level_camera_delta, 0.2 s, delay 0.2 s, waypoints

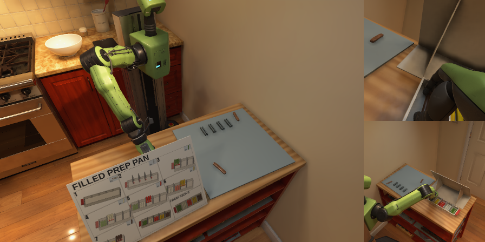R -122 809 562, 19 98 11, 46 1 -89, 24, tips 15 20 124, 15 74 125, 6 43 74, -11 40 66. Base. Camera 830, -1 69 72, 100 1 0

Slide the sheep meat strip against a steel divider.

R492501496501502498501t500500500i500500500m500500500r501500500 B500500500
